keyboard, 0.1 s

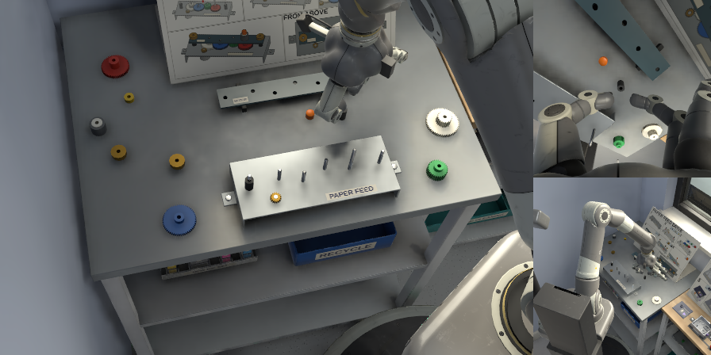R 169 951 682, 3 100 3, 59 -4 81, 23, tips 0 -24 158, 30 122 159, 0 22 160, -30 125 156. Base. Camera 1004, 3 87 49, 100 -4 0

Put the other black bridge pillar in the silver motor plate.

> d1 f1 w1 ring 0 -1 0
